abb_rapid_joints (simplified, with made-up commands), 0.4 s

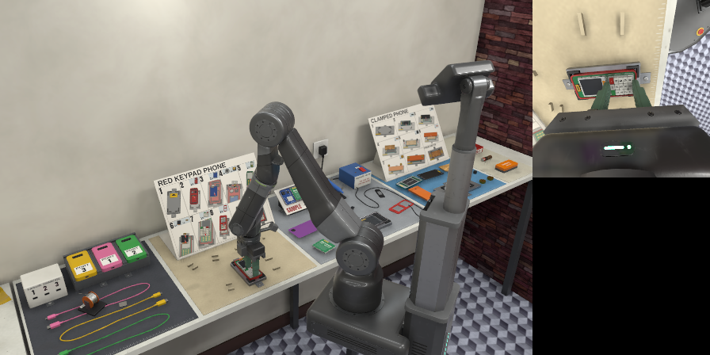R joints -9 43 111 0 26 127, 439 -3 858, 0 0 -100, -89 46 0, 39. Torso joints 500. Base. Camera -327 1117 1931, 47 -75 -47, -86 -51 -3
MoveAbsJ [-9.5,43.3,110.6,0.0,25.8,126.8], v10, fine, tool0;
g_MoveTo 38.6;
Set_torso [499.6];
Set_base [0.0,0.0,0.0];

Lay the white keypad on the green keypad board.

MoveAbsJ [-9.2,43.4,110.5,0.0,25.9,126.5], v10, fine, tool0;
g_MoveTo 48.6;
Set_base [0.0,0.2,0.0];
